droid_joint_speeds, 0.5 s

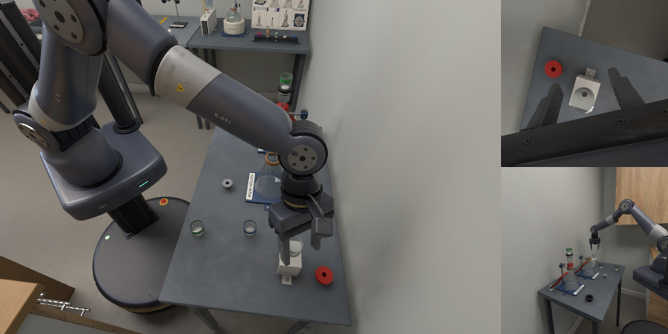R joints -29 52 61 -21 57 -125, 632 236 178, 33 -16 -93, -29 -96 6, 62. Torso joints 516. Camera 688 43 627, -48 45 -75, 68 74 1

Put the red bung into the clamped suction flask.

[0.05, 0.49, -0.69, 0.47, 0.20, -0.90, 0.43, 0.000]
